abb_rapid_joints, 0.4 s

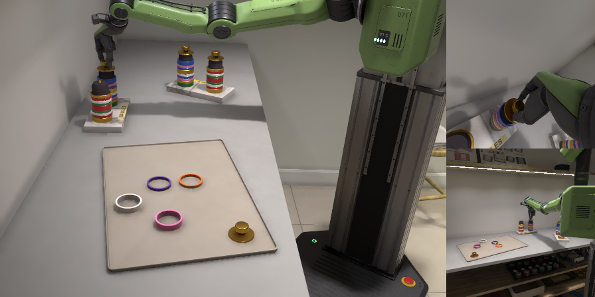R joints 51 59 39 -87 62, 403 -767 962, 0 0 -100, -32 -95 0, 14, tips 13 26 125, 17 64 126, 7 45 69, -10 41 62. Torso joints 657. Base. Camera 1400 349 1450, -74 -49 -47, -57 82 5
MoveAbsJ [51.4,58.6,39.4,-87.4,62.4], vmax, fine, tool0;
g_MoveTo 13.9;
Set_thumb [13.1,25.9,125.2];
Set_index [17.5,64.2,125.7];
Set_middle [6.5,45.4,69.1];
Set_ring [-9.9,41.1,61.7];
Set_torso [656.6];
Set_base [0.0,0.0,0.0];

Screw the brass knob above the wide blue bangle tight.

MoveAbsJ [51.5,58.5,39.3,-87.5,62.4], vmax, fine, tool0;
g_MoveTo 19.5;
Set_thumb [15.4,22.5,124.0];
Set_index [14.9,70.2,125.5];
Set_middle [6.5,45.4,69.2];
Set_ring [-9.9,41.0,61.7];
Set_base [0.1,0.0,0.0];
